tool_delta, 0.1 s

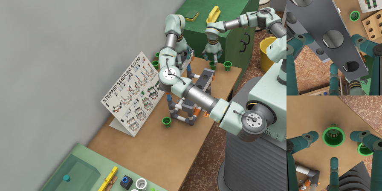R 203 1247 1285, 0 100 0, 90 0 -43, 66, tips 0 -41 146, 35 21 147, -35 20 146. L -5 994 1054, 0 100 0, -84 0 54, 77, tips 0 43 149, 42 -26 148, -41 -24 148. Base. Camera 1329, -15 75 64, 98 20 0

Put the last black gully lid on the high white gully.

R501499503500500500499t500500500i500500500m500500500 L500500500500500500485t500495500i497504500m503504500 B500500500
